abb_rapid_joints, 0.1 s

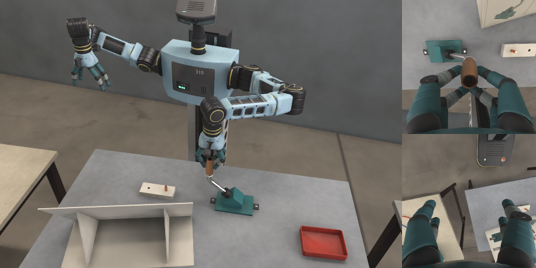R joints 152 70 -116 107 -60 115 129, 363 -333 327, 0 0 -100, 0 100 0, 112, tips 19 -66 131, 19 66 131, -19 66 131, -19 -66 131. L joints 108 49 -95 99 -77 97 -31, 476 211 188, 0 0 -100, 15 -99 0, 20, tips 18 18 131, 19 -18 131, -19 -6 127, -19 6 127. Torso joints 670. Base. Camera 1244 455 972, -73 -27 -63, -35 94 1
T_ROB_R: MoveAbsJ [152.1,69.8,-116.4,107.4,-60.2,114.9,129.3], vmax, fine, tool0;
T_ROB_R: g_MoveTo 111.7;
T_ROB_R: Set_thumb [18.6,-65.9,131.1];
T_ROB_R: Set_index [18.6,65.8,131.2];
T_ROB_R: Set_middle [-18.6,65.8,131.2];
T_ROB_R: Set_ring [-18.6,-65.7,131.2];
T_ROB_L: MoveAbsJ [108.2,49.4,-95.3,99.4,-76.9,96.5,-31.2], vmax, fine, tool0;
T_ROB_L: g_MoveTo 20.4;
T_ROB_L: Set_thumb [18.1,18.5,130.8];
T_ROB_L: Set_index [18.6,-18.1,130.9];
T_ROB_L: Set_middle [-18.6,-5.5,126.7];
T_ROB_L: Set_ring [-18.6,6.3,126.5];
Set_torso [670.4];
Set_base [0.0,0.0,0.0];

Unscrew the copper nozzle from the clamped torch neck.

T_ROB_R: MoveAbsJ [152.1,69.7,-116.4,107.3,-60.2,114.8,129.3], vmax, fine, tool0;
T_ROB_R: Set_thumb [18.6,-65.8,131.2];
T_ROB_R: Set_index [18.6,65.7,131.2];
T_ROB_R: Set_middle [-18.6,65.7,131.2];
T_ROB_L: MoveAbsJ [109.9,46.8,-97.7,97.2,-75.6,95.1,5.8], vmax, fine, tool0;
T_ROB_L: g_MoveTo 5.4;
T_ROB_L: Set_thumb [18.2,4.5,125.8];
T_ROB_L: Set_index [18.6,2.4,122.4];
T_ROB_L: Set_middle [-18.6,0.5,123.7];
T_ROB_L: Set_ring [-18.6,0.8,124.0];
Set_base [0.1,0.0,0.0];
